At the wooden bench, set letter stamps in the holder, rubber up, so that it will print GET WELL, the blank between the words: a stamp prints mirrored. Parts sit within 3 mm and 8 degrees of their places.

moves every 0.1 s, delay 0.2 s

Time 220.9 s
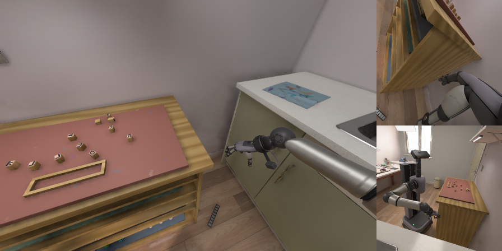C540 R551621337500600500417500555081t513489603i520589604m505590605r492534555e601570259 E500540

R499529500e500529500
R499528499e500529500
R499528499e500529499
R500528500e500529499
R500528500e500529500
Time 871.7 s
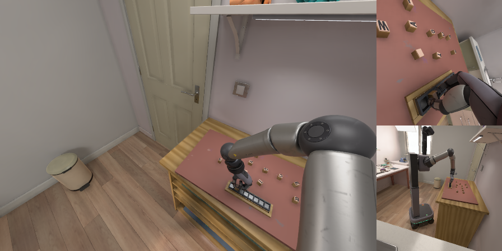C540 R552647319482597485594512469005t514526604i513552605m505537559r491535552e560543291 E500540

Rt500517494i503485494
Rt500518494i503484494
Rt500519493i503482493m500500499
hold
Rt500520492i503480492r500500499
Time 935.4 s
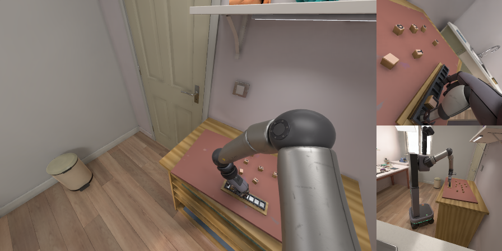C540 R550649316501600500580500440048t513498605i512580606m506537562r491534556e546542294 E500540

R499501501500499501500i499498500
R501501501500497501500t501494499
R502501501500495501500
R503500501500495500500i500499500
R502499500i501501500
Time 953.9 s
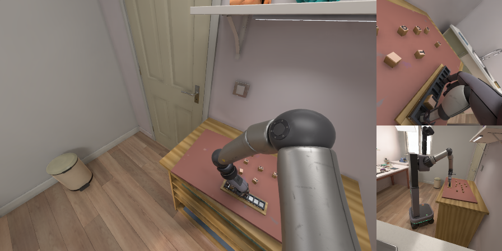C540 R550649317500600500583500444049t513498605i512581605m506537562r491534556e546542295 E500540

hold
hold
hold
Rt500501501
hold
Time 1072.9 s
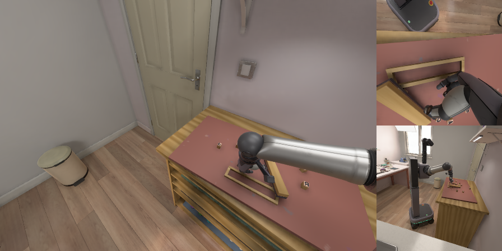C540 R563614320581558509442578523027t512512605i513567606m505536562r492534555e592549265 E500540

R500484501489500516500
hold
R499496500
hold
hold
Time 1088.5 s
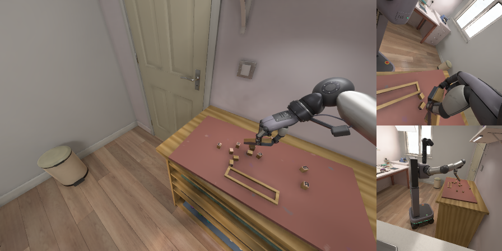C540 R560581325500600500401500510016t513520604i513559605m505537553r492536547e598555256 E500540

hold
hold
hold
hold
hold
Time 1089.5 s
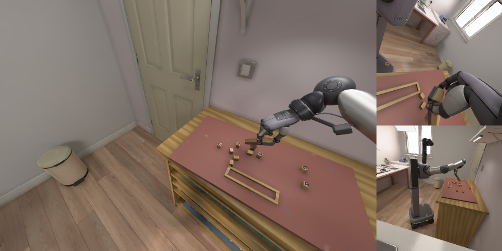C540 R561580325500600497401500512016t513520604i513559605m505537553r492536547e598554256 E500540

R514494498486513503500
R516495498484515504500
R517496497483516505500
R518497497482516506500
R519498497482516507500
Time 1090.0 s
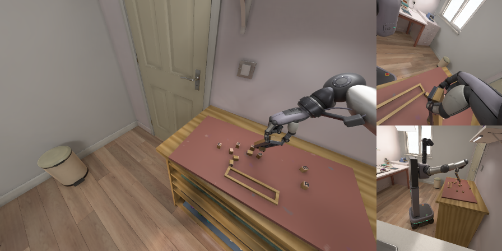C540 R566578323493597478404500530016t513520604i513559605m505537553r492536547e597553257 E500540

R519499497483517508500
R519500496484516508500
R519501496485516509500
R518503496486515509500
R516504497488513508500
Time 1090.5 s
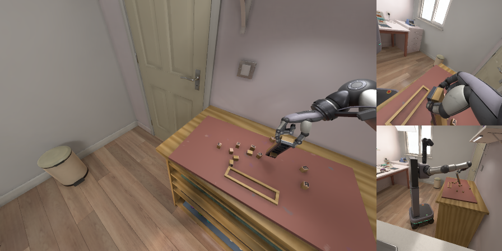C540 R574577321475587459414500552016t513520604i513559605m505537553r492536547e597554258 E500540

R513504497490511507500
R509504497492508506500
R507505497494506504500
R503507498
R501509499499502501500
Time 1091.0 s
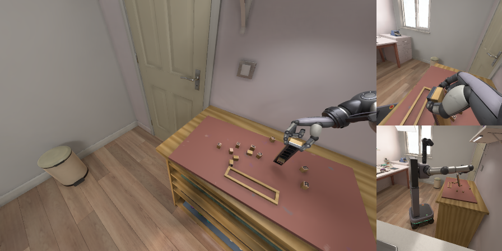C540 R580579320458576451424500565016t513520604i513559605m505537553r492536547e599558257 E500540

R499509500
R499507500
R499504500
hold
hold
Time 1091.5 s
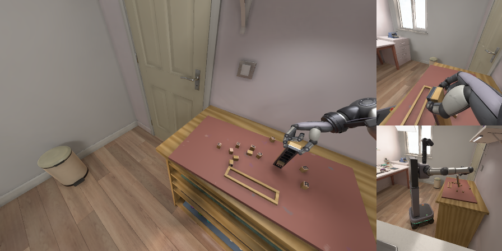C540 R580583320455575451426500567016t513520604i513559605m505537553r492536547e600560256 E500540

R499499499
hold
hold
hold
R497500497498500501500
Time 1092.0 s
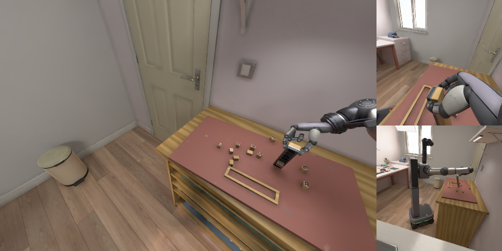C540 R580583320455575451426500567016t513520604i513559605m505537553r492536547e600560256 E500540

R495501495497500503500
R493502492495500505500
R491503489493500506500
R490504488492500507500
R490503489493500506500
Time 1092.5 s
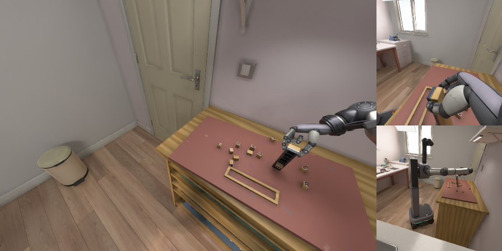C540 R579584318452571448426500567016t512520604i513559605m505537553r492536547e600561256 E500540

R492503491494500505500
R495502494
R497504497498500502500
R498505499
R499506499
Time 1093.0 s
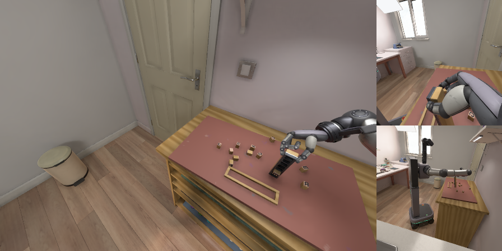C540 R576585314448562442426500567016t512520604i513559605m505537553r492536547e602564253 E500540

R499505500
R500503501502500498500
R501501503503500497500
R503498505505500495500
R506497507507500494500
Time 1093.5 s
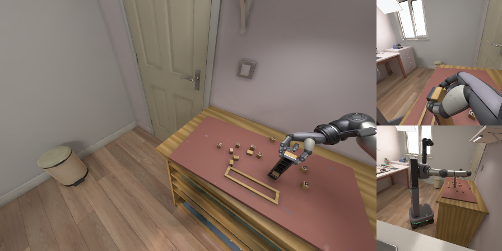C540 R576587314448562442426500567016t512520604i513559605m505537553r492536547e602564253 E500540

R508497509509500492500
R509497510510500491500
R509497511511500489500
R510496512512500488500
R511496514514500488500
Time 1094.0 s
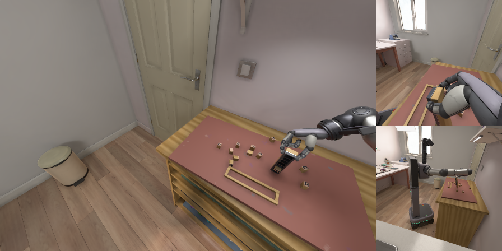C540 R579587318454573450426500567016t512520604i513559605m505537553r492536547e601562254 E500540

R512497514515500487500
R513498515515500487500
R513499515515500487500
R512500515515500487500
R512502514514500487500
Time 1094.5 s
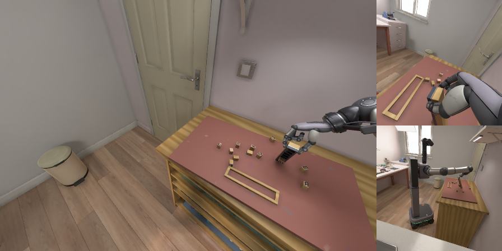C540 R585587324469589466426500567016t512520604i513559605m505537553r492536547e600560255 E500540

R511503513514500487500
R511504512513500487500
R510504511513500488500
R509504510512500489500
R507504509511500491500
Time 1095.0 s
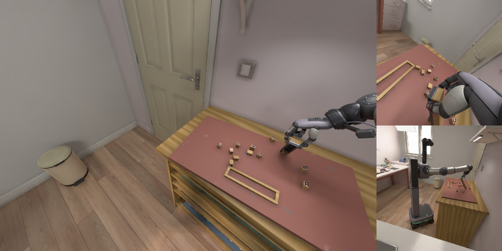C540 R591589331487598485426500567016t512520604i513559605m505537553r492536547e600559253 E500540

R506504508509500492500
R504504506507500494500
R503503504505500495500
R501501502
hold
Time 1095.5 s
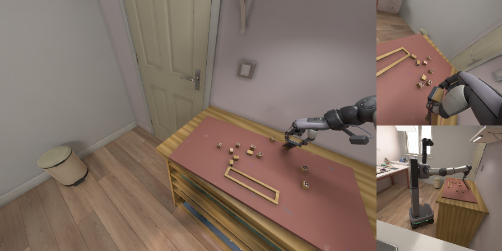C540 R595591335499600498426500567016t513520604i513559605m505537553r492536547e601561251 E500540

hold
hold
R496495497499500501500
R493492494497500503500
R489488490494499505500
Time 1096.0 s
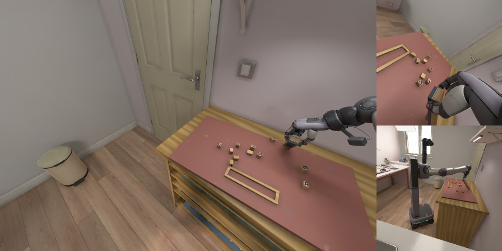C540 R595591336500600500426500567016t513520604i513559605m505537553r492536547e602561251 E500540

R485487486492499506500
R481486483490498508500
R478486480489498509500
R476486478487498511500
R474487476486498512500
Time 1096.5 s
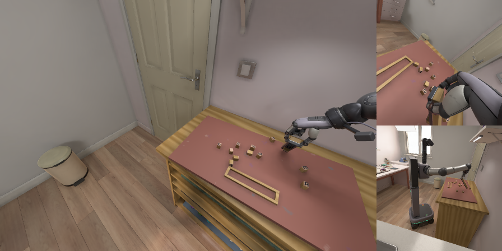C540 R590587330492599490425501566016t513520604i513559605m505537553r492536547e601560250 E500540

R473488475485498512500
R472489474485498512500
R472491474485498512500
R473493475485498512500
R474494476486498512500
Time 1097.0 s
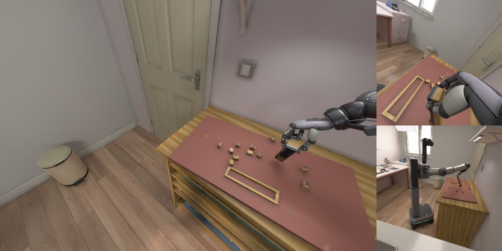C540 R578582320476592470423501564016t513520604i513559605m505537553r492536547e602560249 E500540

R476496478487498511500e504514496
R478498480488498510500e504516496
R481500482489498508500
R485501486492499506500
R489503490494499505500
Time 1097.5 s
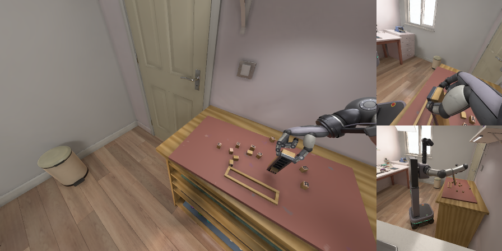C540 R568580310463579452421500562016t513520604i513559605m505537553r492536547e603565247 E500540

R493505494
R496507497
R498506499
hold
hold
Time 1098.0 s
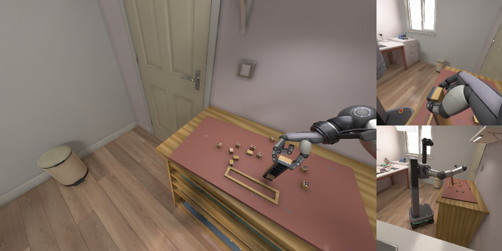C540 R564582306459574446420500561016t513520604i513559605m505537553r492536547e604569246 E500540

hold
hold
R497499497
R494499494
R490500489
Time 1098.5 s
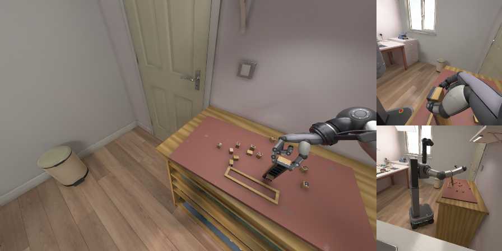C540 R564583306459574446420500561016t513520604i513559605m505537553r492536547e604569246 E500540

R487500484
R485501481
R485501481
R487501484
R489500488
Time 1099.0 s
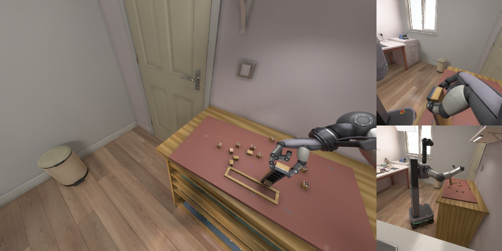C540 R560583301459574446420500561016t513520604i513559605m505537553r492536547e605574242 E500540

R493502493
R496503496
R498506499
R499508500
R499508500
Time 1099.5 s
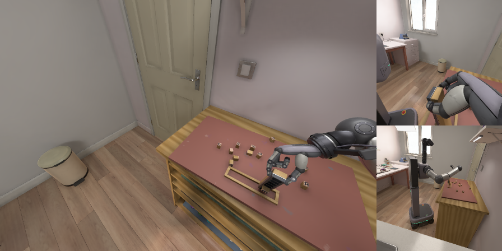C540 R557584297459574446420500561016t513520604i513559605m505537553r492536547e606580240 E500540

R500507500
R501505503
R504502506499500501500
R507499511498500502500
R510497514497500502500
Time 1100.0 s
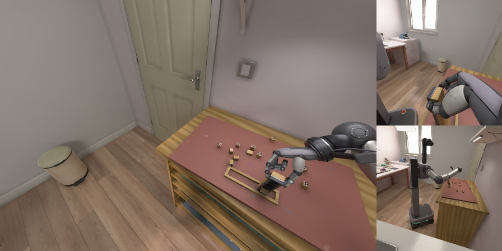C540 R557588297459574446420500561016t513520604i513559605m505537553r492536547e606581239 E500540

R511497517497500502500
R513498519496500502500
R513499519496500502500
R512501517496500502500t499514497i502484496m500501500
R509502514e497492512
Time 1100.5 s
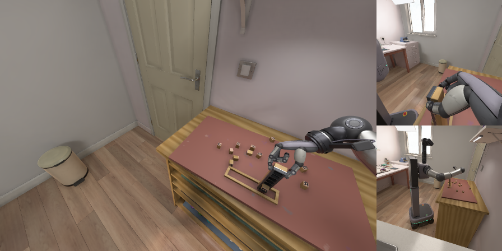C540 R562586303456569443420500560016t514520604i513559605m505537553r492536547e605574244 E500540

R507503511498500501500e497494509
R504504507
R502505504
hold
Rt496516496i500486496
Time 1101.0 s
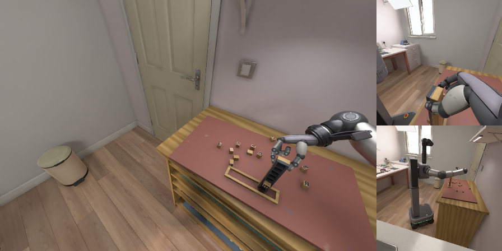C540 R566585308455567441420500560017t515519604i515558605m505538553r492536547e604568249 E500540

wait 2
R500503501
R500500500
R498498499498501501500
R496498496496500502500
R494499493495500503500
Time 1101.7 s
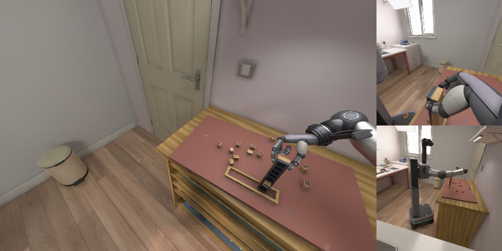C540 R566584308455566440420500560017t514519604i513558605m505538553r492536547e604567249 E500540

R491500489494500504500
R490501488494500505500
R489501487494500505500
R490501489495500504500t502515497i502485496
R492501490
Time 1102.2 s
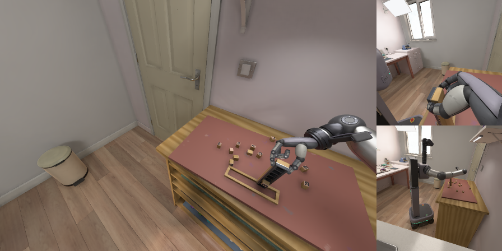C540 R563584304451559436420500561016t510519604i513558605m505538553r492536547e604570247 E500540

R495501494498500501500
R497502496t503516496
R498503499
R498504499
R499503500
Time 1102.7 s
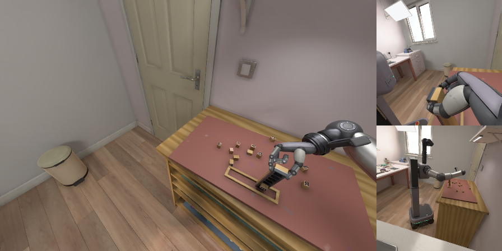C540 R560585301449555433420500561017t510519604i513558605m505538553r492536547e605573244 E500540

R499502500
R499501500
hold
hold
hold
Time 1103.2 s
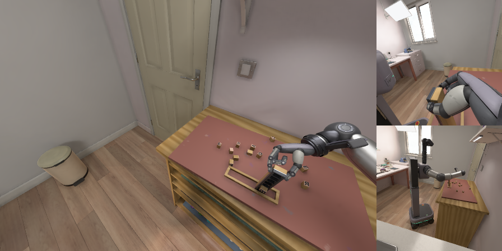C540 R560586301449555433420500560017t511519604i513558605m505538553r492536547e605574244 E500540

R500499501t503516497
R502499503
R504498506
R505498508
R506498510
R506499510
R507499510t502515496i502486496
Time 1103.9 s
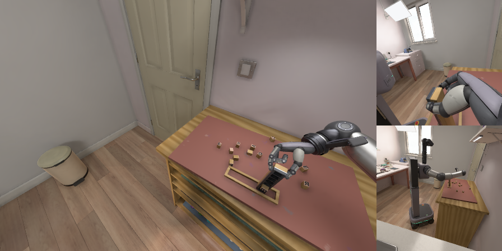C540 R562586303449555433420500561017t512519605i512558605m505538553r492536547e605572246 E500540

R506499510
R505499508
R504499506
hold
hold
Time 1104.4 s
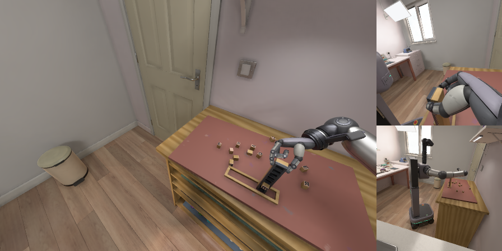C540 R565586307449554433420500561017t512519605i512558605m505538553r492536547e603568250 E500540

hold
hold
R499499500502500498500t502512497i502488497
R499498500505500496500t502510498i502491498
R498498499508500494500t502508498i501492498
R498497498511500492500t501507499i500494499
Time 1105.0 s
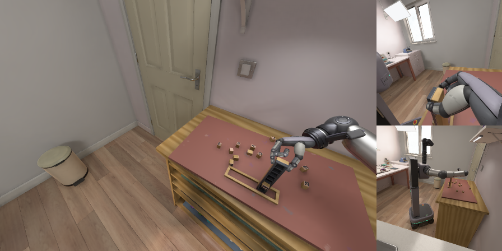C540 R566586308450555433420500560017t512519605i513558605m505538553r492536547e603567250 E500540

R498497498514500490500t501506499m500499501r500500501
R498496498516500488500i501495499
R497496498518500486500t501505499i501495499m500499502r500499502
R497496498520500485500
R497497497522500484500t500505499m500500502r500499502
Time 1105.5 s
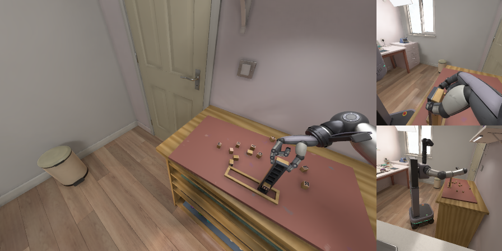C540 R565586308457571444420500560017t513518605i512559605m505537554r492536547e604569247 E500540

R497497497523500483500
R496497496524500482500i500496499
R496497496525500481500t500504499m500500501r500500501
R496497496525500481500
R496498496525500481500e501517486
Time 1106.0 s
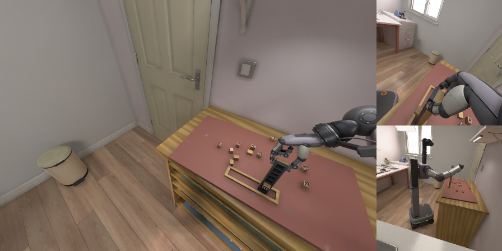C540 R565586307477592469420500560017t513518604i513559605m505537556r492535550e605575242 E500540

R496498496524500482500e500515486
R496499496524500482500e500515483
R497499496523500483500
R497500497522500484500
R497500497520500485500
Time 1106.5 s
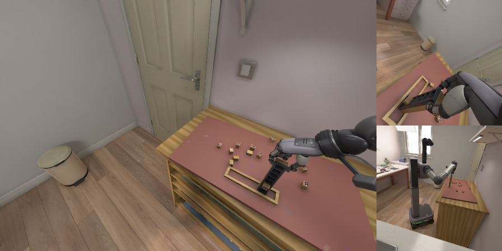C540 R565586307504600505420500561018t513518604i512559605m505537556r492535550e606583236 E500540

R497500497518500486500
R497500498516500488500
R497500498514500490500
R497500499510500492500
R498500499507500494500
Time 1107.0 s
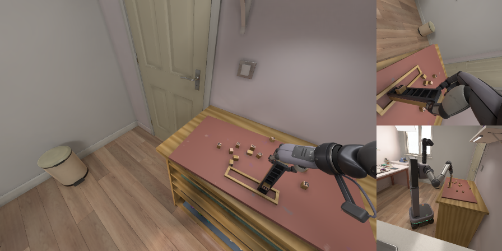C540 R565586307525591533420500561017t513518604i512559605m505537556r492535550e605590231 E500540

hold
R499499500502500498500
R499499500
hold
hold
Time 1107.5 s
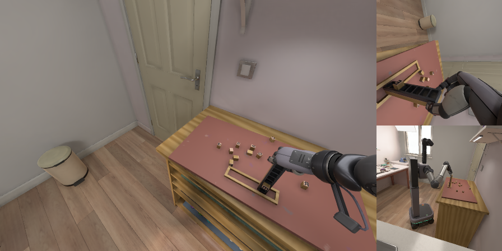C540 R565586307532585542420500561017t513518604i512559605m505537556r492535550e604593229 E500540

R499498500t499509499i501492499
R499497500t500510498i502490498m500500499r500500499
R499494501498500502500m500500498r500501498
R499491501495500504500t500511498i502489497
R500488502491500507500m500500498r500501498
R500486502487500510500m500501498
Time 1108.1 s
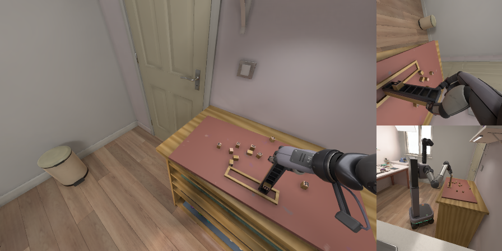C540 R565585307531586541420500561016t513519604i513559605m505537555r492536549e604592230 E500540

R500486502484500512500
R500488502483499512500
R500492502487496509500
R499496502492493506500
R499498501496487503500
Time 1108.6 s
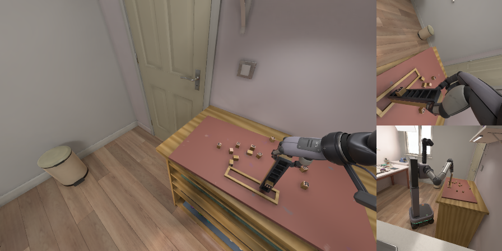C540 R565580307518596523420500560017t512519605i514558605m505538553r492536548e606584234 E500540

R498499501497481502500
R498500501497476501500
R497500502496472501500
R497500502495469501500t502511498i500490498r500500499
R497500503495466501500
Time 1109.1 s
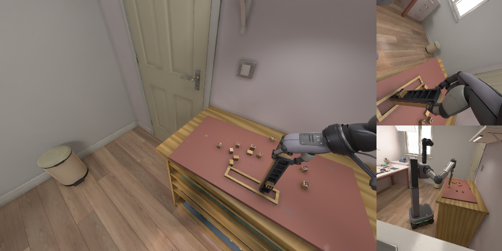C540 R564580307508598519408500539017t512519605i514558605m505538553r492536548e606580237 E500540

R497500503494464501500
R496500503494462500500
R496500503494461499500
R496500503495461499500
R496500503495462498500
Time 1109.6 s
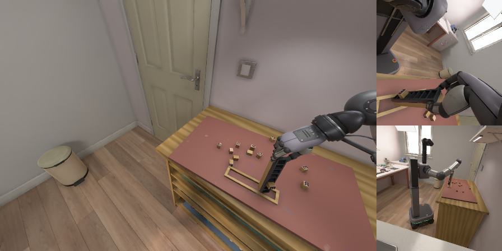C540 R563580308499599512401500489017t513519605i512558605m505538553r492536547e605570244 E500540

R495500503495464498500
R495500502496466497500
R496500502496468497500
R496500502497471497500
R496500502497475497500e486480516
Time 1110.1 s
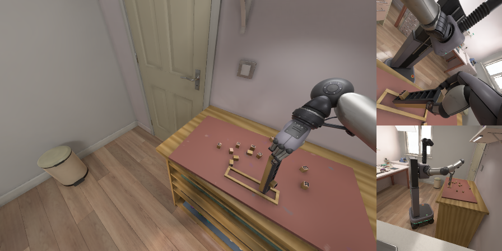C540 R562581309497600504420500440017t513519605i512558605m505538553r492536547e600559256 E500540

R496499501498481498500e487478509
R498499500499487498500e489478503
hold
R499499499500497499500
hold
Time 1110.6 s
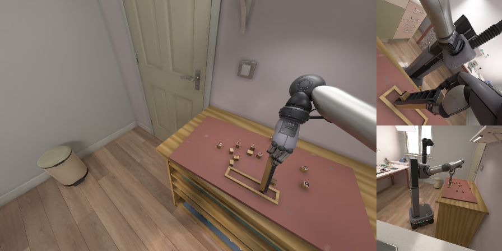C540 R561581309500600500442500418017t513519605i512558605m505538553r492536547e594551262 E500540

hold
hold
R500499499
R502500498500499500500e500498498
R504501497499499501500e500496496
